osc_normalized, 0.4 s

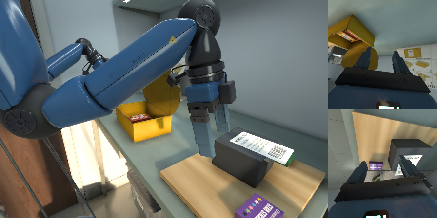R 445 -385 129, 17 -18 -97, 92 39 9, 90. L 412 237 155, 54 -39 -74, 59 81 0, 60. Base. Camera 198 -580 298, 49 80 -34, 86 -52 1

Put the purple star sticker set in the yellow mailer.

[0.030, -0.546, -0.036, 0.043, 0.040, -0.418, -0.92, 0.000, 0.000, 0.000, 0.000, 0.000, 0.000, -0.27, 0.000, 0.000, 0.000]
